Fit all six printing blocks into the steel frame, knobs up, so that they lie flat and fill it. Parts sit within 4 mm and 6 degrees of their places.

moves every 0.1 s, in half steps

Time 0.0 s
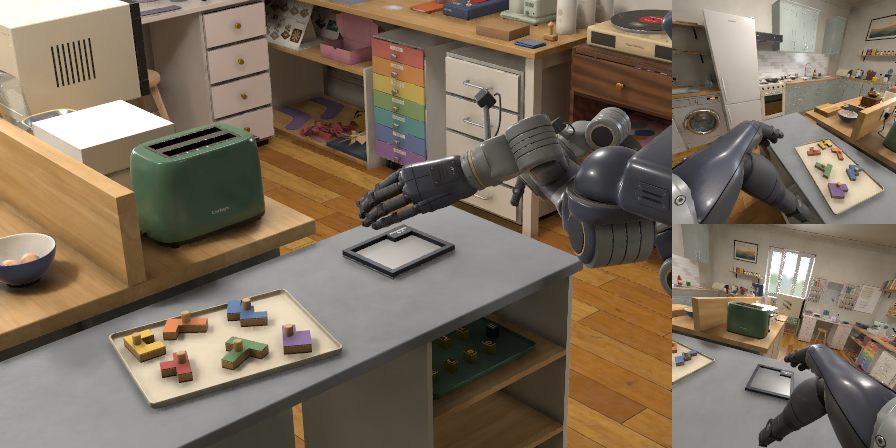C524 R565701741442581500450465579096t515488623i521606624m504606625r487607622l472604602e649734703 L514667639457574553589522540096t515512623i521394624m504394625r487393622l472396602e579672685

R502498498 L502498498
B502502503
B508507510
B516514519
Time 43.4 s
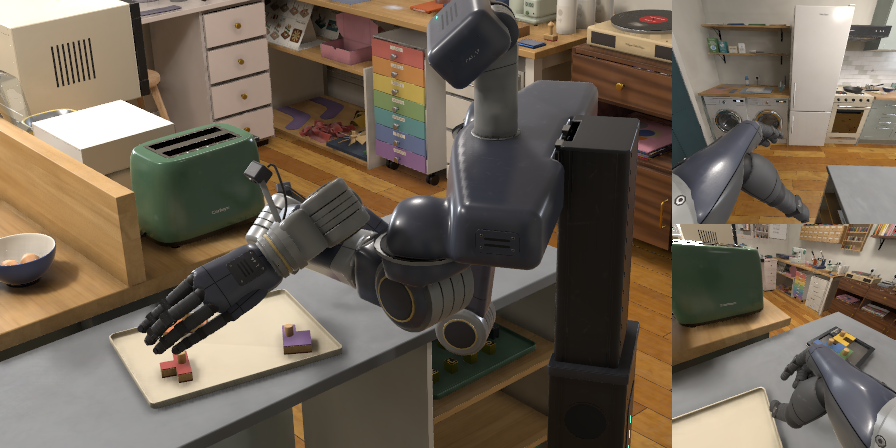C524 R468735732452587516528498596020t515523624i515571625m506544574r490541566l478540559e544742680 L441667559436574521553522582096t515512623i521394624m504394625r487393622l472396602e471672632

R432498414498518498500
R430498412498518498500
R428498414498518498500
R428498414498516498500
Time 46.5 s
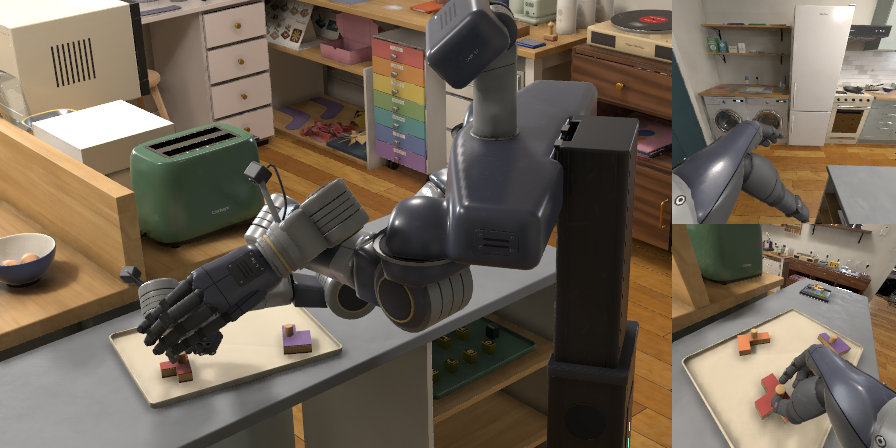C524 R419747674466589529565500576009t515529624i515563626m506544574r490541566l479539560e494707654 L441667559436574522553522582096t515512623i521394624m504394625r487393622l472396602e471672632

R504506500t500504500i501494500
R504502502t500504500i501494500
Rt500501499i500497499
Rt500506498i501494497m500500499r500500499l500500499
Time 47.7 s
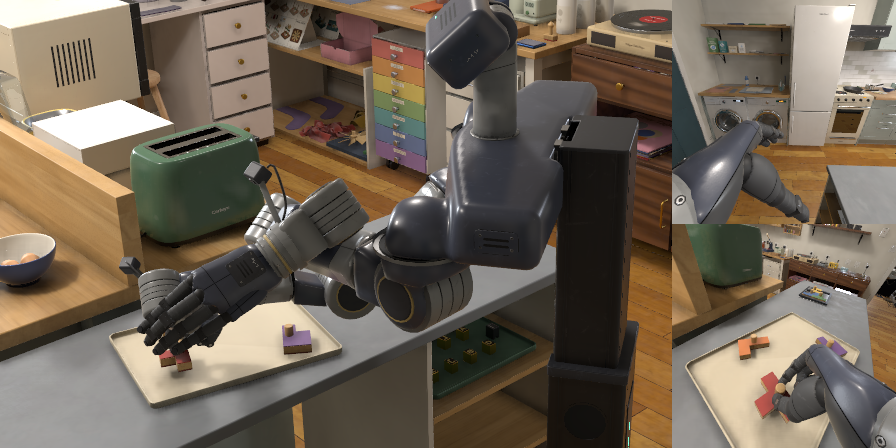C524 R419741674466589529565500576004t515532624i516558625m506544568r490541560l479540554e493707654 L441667559436574522553522582096t515512623i521394624m504394625r487393622l472396602e471672632

R507410507500498500500m500500497r500501497l500500498e492484495
R523434528500488500500e518524494
R540470549500478500500e541562508
R552490564500470500500m500501497r499501499l500501499e553578527
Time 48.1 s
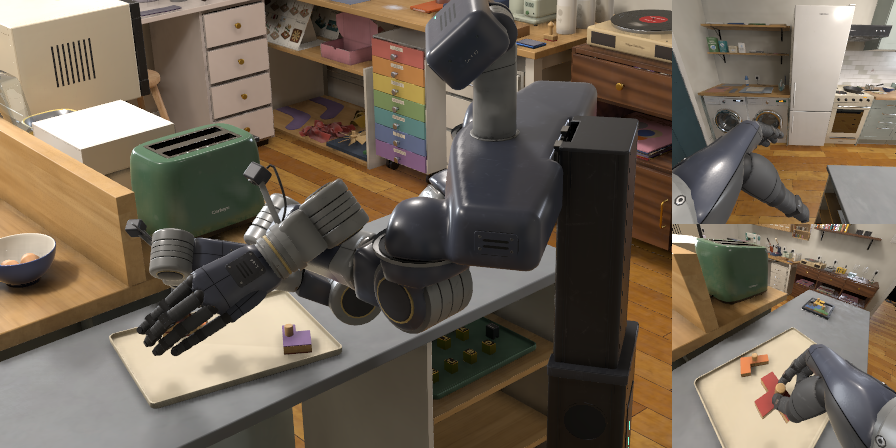C524 R423727679463590525558500582004t515532624i516558625m506544565r491541557l479540552e497712654 L441667558436574522553522582096t515512623i521394624m504394625r487393622l472396602e471672632

R559494577500464500500
R566498587502460500500
R568500588502458500500
R568500586500458500500r500501499l500501499
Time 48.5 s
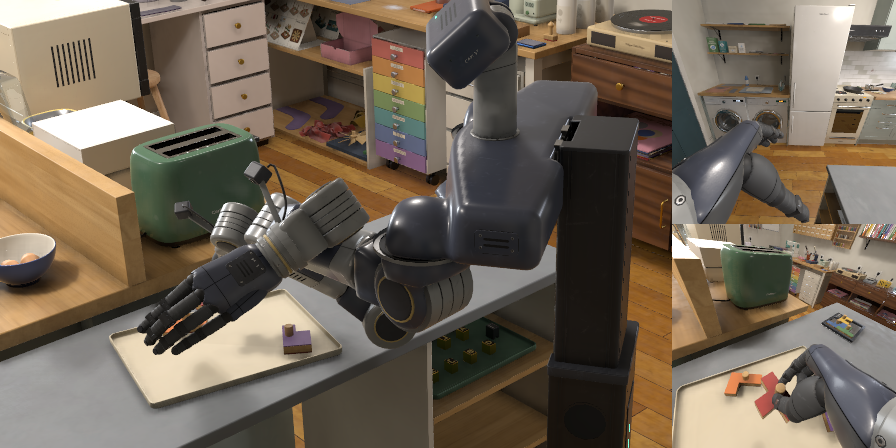C524 R436727696458590513531500595004t515532624i516558625m507545562r490542556l478541551e512729665 L441667559436574522553522582096t515512623i521394624m504394625r487393622l472396602e471672632

R568498584500458500500
R568498584502458502500
R566498587502460500500
R566498587502460500500
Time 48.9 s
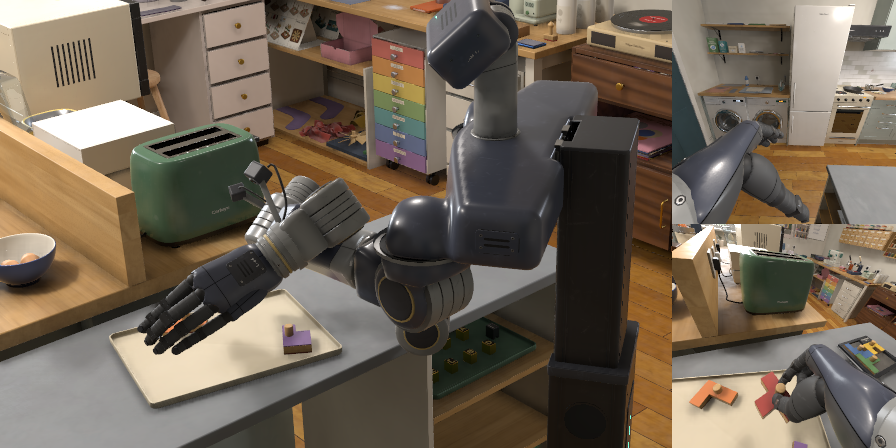C524 R450727715455590499500500600004t515532624i516558625m507545562r490543556l478542551e526737673 L441667559436574522553522582096t515512623i521394624m504394625r487393622l472396602e471672632

R566498587500458500500
R566498585500458500500
R566498585502458502500
R566500585502458502500
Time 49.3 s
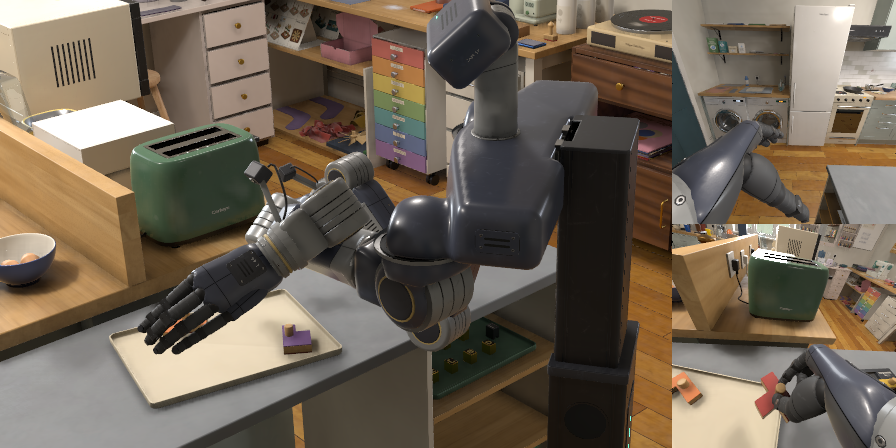C524 R464727734458589486468500595004t515532624i516558625m507545562r490543556l478542551e532739679 L441667559436574522553522582096t515512623i521394624m504394625r487393622l472396602e471672632

R564500585500458500500
R564498583500458500500
R564498583502456500500
R564498585502456500500
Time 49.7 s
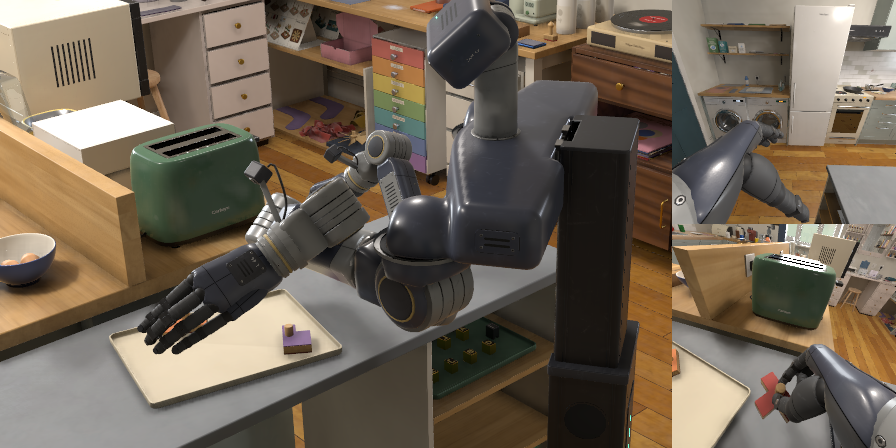C524 R478727752464589473440500580004t515532624i516558625m507545562r490543556l478542551e527735693 L441667559436574522553522582096t515512623i521394624m504394625r487393622l472396602e471672632

R564498585500458500500
R564498583500458500500
R564498583502458502500
R564498583502458502500
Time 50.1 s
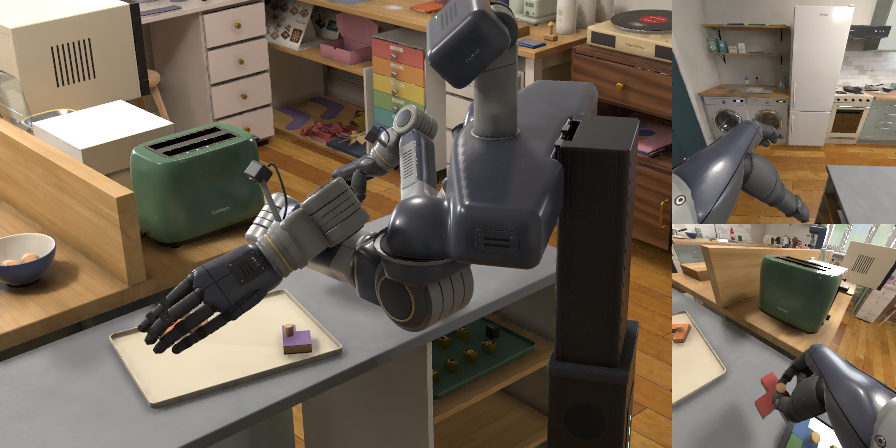C524 R492727771474589463418500557004t515532624i516558625m507545562r490543556l478542551e526725714 L441667559436574522553522582096t515512623i521394624m504394625r487393622l472396602e471672632

R562498583502458500500
R559508577502460500500
R552534566502468500500
R540554549502478500500
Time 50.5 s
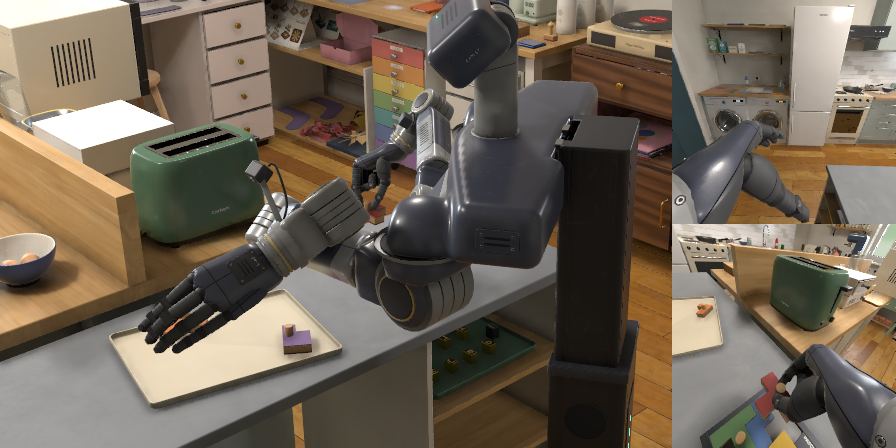C524 R505730788485589457405499530004t515532624i516558625m507545562r490543556l478542551e535710733 L441667559436574522553522582096t515512623i521394624m504394625r487393622l472396602e471672632

R522556524
R509546507502498500500
R502532498
R500516496
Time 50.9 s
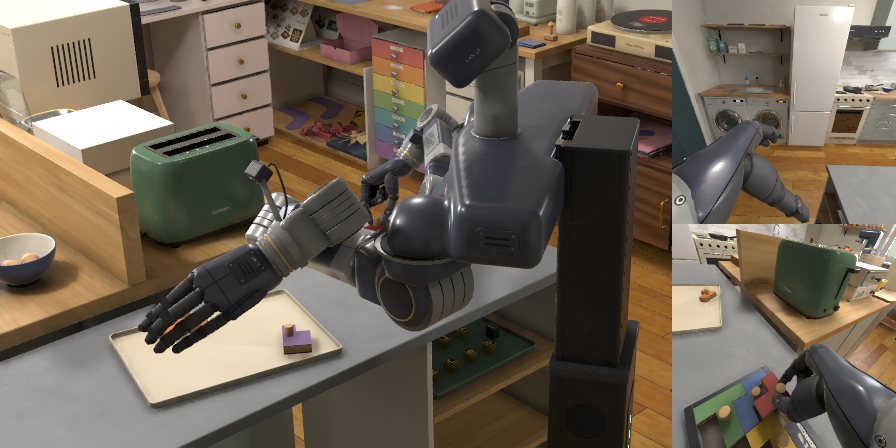C524 R508741792488589457403499526004t515532624i516558625m507545562r490543556l478542551e539708735 L441667559436574522553522582096t515512623i521394624m504394625r487393622l472396602e471672632

R500508498
hold
hold
hold
hold
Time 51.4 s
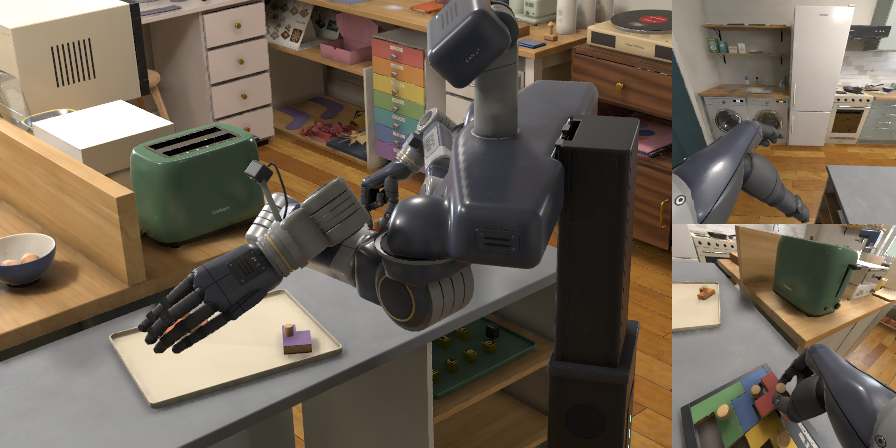C524 R508742792488589457403499526004t515532624i516558625m507545562r490543556l478542551e540709735 L441667559436574521553522582096t515512623i521394624m504394625r487393622l472396602e471672632

R500498496500498500500
R500500496500500498500
R500502496500502498500t502510497
R499504494500504498500
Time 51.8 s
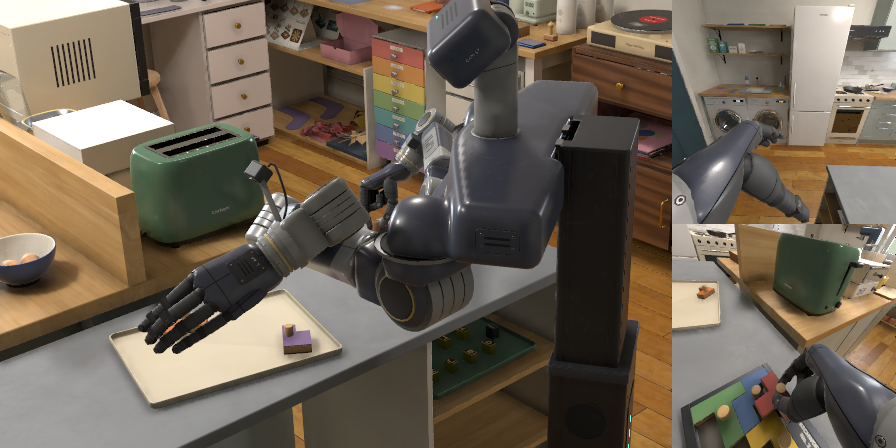C524 R508743792488589457404500526004t515532624i516558625m507545562r490543556l478542551e539709735 L441667559436574521553522582096t515512623i521394624m504394625r487393622l472396602e471672632

R502504496
R502504498
hold
R500500498
